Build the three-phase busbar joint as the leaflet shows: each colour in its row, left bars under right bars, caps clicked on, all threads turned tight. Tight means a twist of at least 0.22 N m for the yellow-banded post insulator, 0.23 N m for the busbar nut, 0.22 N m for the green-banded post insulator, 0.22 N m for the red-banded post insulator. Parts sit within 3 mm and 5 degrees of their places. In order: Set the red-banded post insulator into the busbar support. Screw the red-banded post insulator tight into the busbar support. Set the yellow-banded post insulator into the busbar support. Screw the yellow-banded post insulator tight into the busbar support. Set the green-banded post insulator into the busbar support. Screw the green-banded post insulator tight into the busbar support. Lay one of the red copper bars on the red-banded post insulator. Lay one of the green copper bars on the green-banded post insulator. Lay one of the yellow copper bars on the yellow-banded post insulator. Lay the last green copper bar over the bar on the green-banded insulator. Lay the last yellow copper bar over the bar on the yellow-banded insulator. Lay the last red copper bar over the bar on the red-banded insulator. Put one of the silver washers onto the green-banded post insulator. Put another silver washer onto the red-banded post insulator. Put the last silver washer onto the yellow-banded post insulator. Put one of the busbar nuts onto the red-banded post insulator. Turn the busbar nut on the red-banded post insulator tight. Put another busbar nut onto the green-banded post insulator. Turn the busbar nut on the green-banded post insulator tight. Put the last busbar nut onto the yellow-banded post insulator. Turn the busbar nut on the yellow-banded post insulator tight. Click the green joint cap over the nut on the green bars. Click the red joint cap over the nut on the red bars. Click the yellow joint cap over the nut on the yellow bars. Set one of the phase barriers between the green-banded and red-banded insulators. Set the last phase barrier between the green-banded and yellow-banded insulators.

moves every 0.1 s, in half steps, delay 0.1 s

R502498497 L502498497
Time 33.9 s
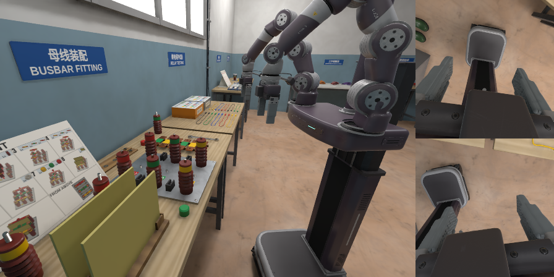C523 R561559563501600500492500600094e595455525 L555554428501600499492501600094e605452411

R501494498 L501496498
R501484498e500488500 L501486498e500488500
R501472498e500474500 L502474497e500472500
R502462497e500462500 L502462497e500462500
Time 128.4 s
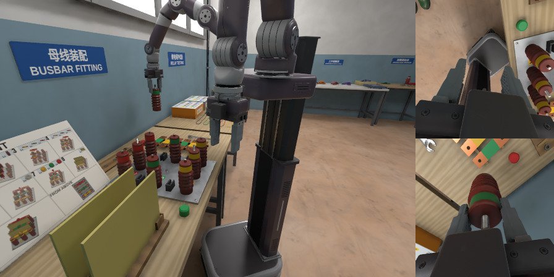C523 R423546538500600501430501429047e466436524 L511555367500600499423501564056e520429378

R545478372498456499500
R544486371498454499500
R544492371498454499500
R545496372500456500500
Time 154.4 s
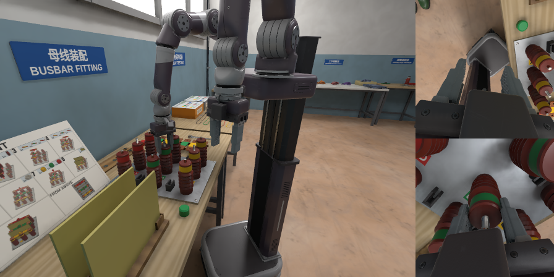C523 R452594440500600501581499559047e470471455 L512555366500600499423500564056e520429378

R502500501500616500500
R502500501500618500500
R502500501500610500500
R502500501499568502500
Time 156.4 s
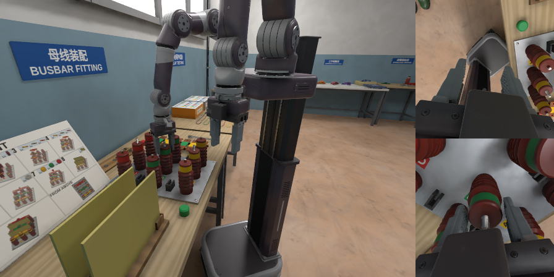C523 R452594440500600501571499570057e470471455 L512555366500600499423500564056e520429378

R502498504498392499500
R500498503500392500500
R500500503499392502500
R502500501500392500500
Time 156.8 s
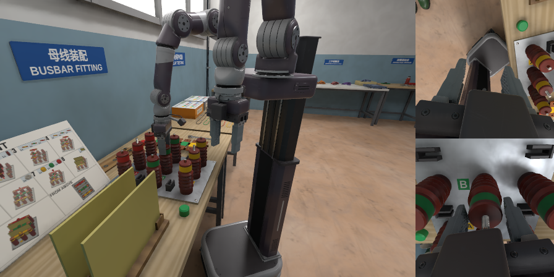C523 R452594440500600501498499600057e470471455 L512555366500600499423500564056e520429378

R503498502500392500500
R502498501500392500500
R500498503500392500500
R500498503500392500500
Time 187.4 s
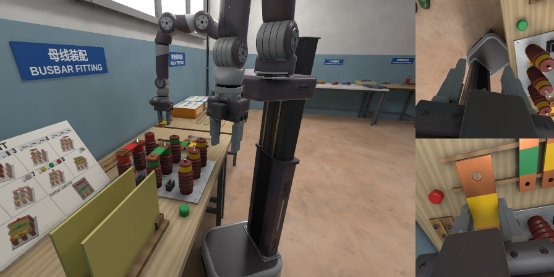C523 R438586512499600500596501474040e454461510 L512555367500600499423501564056e521430379

R501458375e513474448 Le487496483
R504480367498498499500e515490400 Le488496486
R511492365
R524498367
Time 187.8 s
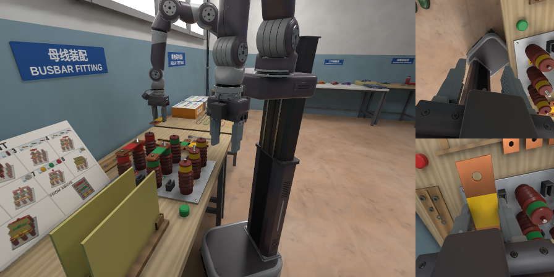C523 R437576487500600500597500474040e458452491 L512555367500600499423500564056e520429377

R538496369
R554496377
R565496382
R578498389498498499500
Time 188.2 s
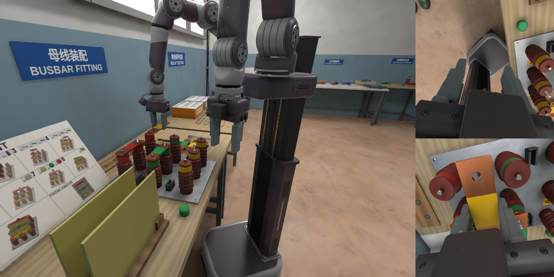C523 R445576459500600501597501474040e465453470 L512555366500600499423500564056e520429378

R588498396
R596498404
R599500411
R597504417
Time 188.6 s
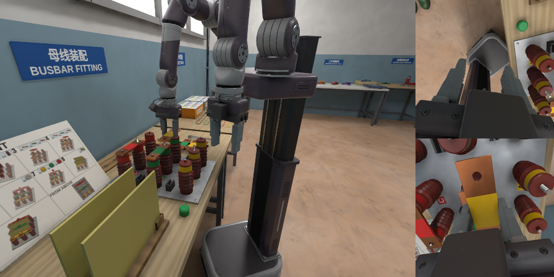C523 R459576439499600501597501475040e479453453 L512555366500600499423500564056e520429378

R588506426
R564508445
R541510468
R519506487
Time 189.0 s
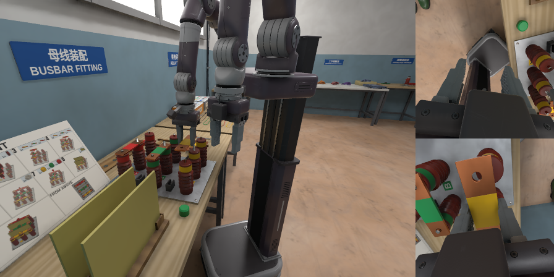C523 R479578421499600501597501475040e492456443 L512555366500600500423500564056e520429378

hold
hold
hold
hold
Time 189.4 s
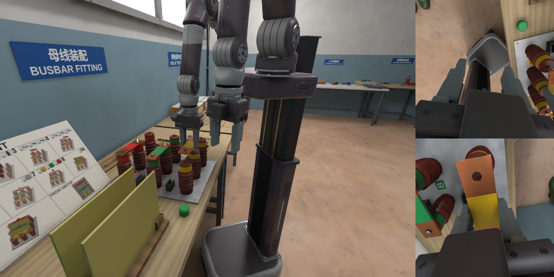C523 R482579419500600501597500475040e494457441 L512555366500600499423500564056e520429378

hold
R501510498
R501522498498498499500
R500524500
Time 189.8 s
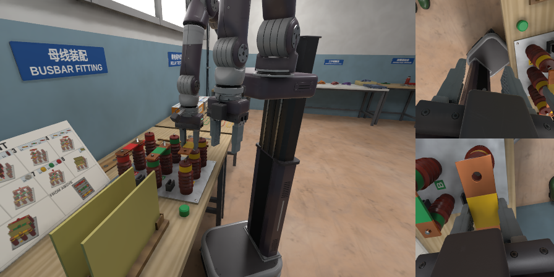C523 R482579419500600500597500475040e494458441 L512555366500600500423500564056e520429378

R500522503
R502520501499500502500
R503520502
R503518502
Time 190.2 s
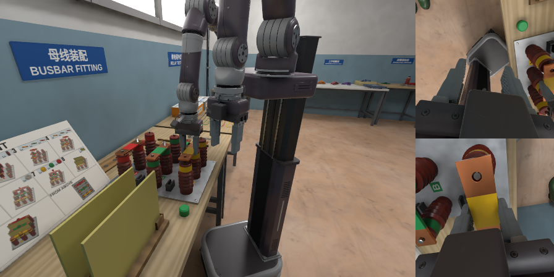C523 R482586418500600500597500476040e493463439 L512555366500600499423500564056e520429378

R500518503
R500514503
hold
hold
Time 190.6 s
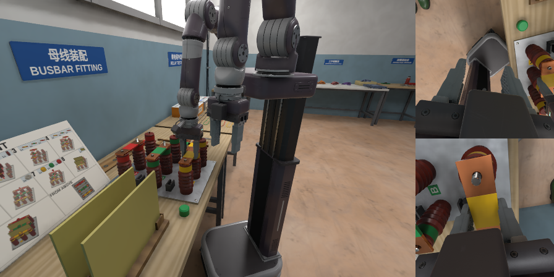C523 R482589419500600501597500476040e492467439 L512555367500600499423500564056e520429377

hold
R502500501497500500510
hold
hold
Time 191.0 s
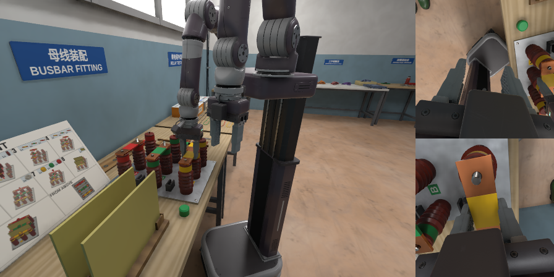C523 R482589418500600501597500476040e492467439 L512555366500600499423500564056e520429378

hold
hold
R502498504
hold
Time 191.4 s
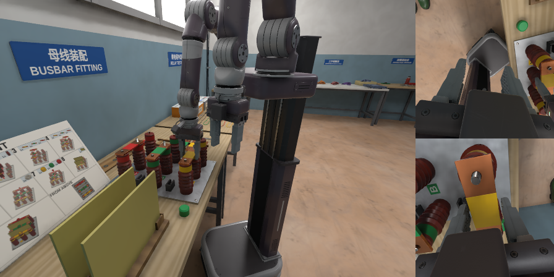C523 R482590418500600500597500476050e492467439 L512555366500600500423500564056e520429378

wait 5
R502498504
hold
hold
hold
R499478504
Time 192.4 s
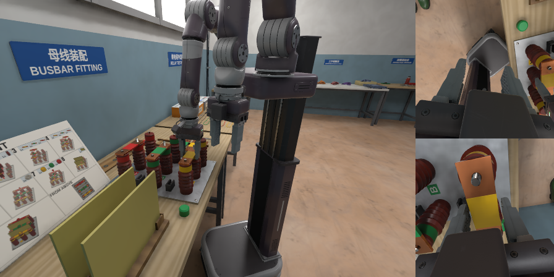C523 R482590418500600500597500476050e492467439 L512555366500600500423500564056e520429378

R499456512
R495444538
R488444568
R481452602
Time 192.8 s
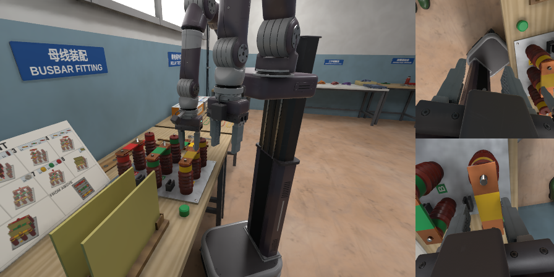C523 R481581424500600499597500476050e492459442 L512555366500600500423500564056e520429378

R476466626
R475478637503502500500
R473486641e456480589 Le498500499
R474494642e451490595
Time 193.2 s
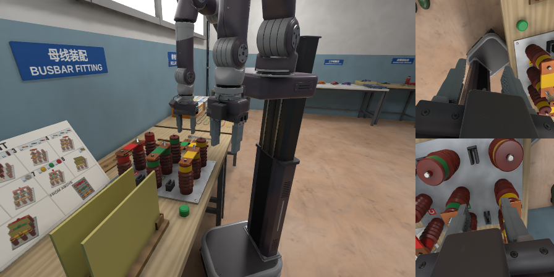C523 R475574450500600500597500475050e484449455 L512555367500600500423500564056e520429378

R477500641500500500497e441496598
R474504639e440504604
R473514641e443514614
R475528637e445530618
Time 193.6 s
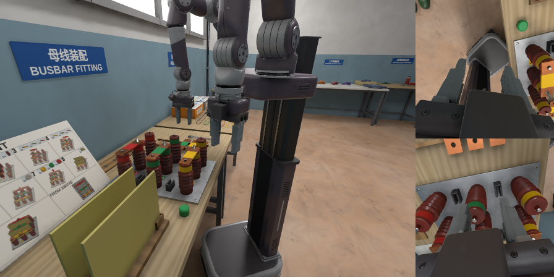C523 R470575479500600499597499475047e472447477 L512555366500600500423500564056e520429377

R477544631503502502500
R479568618
R484588602
R489606573504500501500
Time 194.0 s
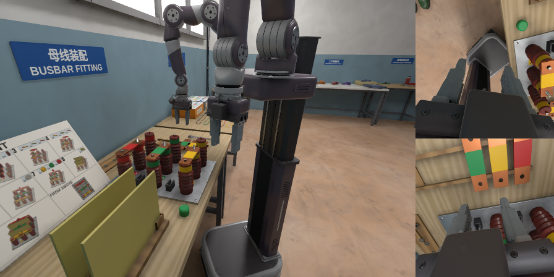C523 R465587506500600498597499474047e461457503 L512555367500600499423500564056e520429377

R493610544
R499590522
R501562508
R503530502
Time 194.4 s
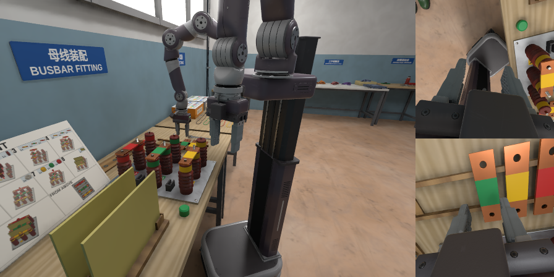C523 R463607514501600500597499474047e456479515 L511555367500600499423500564056e520429377

hold
R502500501
hold
R500502500
